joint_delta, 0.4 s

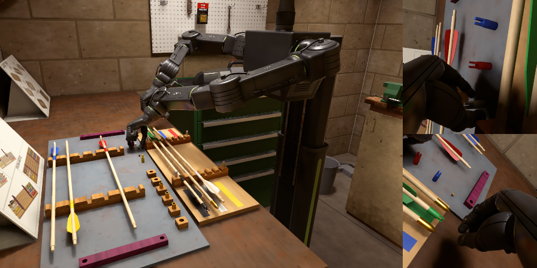R joints 103 71 -123 123 46 -52 70, 482 -283 81, 0 0 -100, 100 1 0, 0, tips 13 36 105, 20 48 105, 5 43 106, -8 34 56, -18 33 50. L joints 73 -6 -98 65 29 -73 47, 590 -97 26, 25 44 -87, -87 49 0, 10, tips 12 -23 105, 13 -56 105, 5 -36 62, -8 -34 55, -18 -33 50. Torso joints 786. Base. Camera 782 861 445, -40 -84 -36, -91 42 1

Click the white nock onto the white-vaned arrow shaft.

Rt500504499i499496500m500498500r499500499l500500498 L500500500501499500501494t500495500i500503500m501500500r500500500l500500500 B500500500
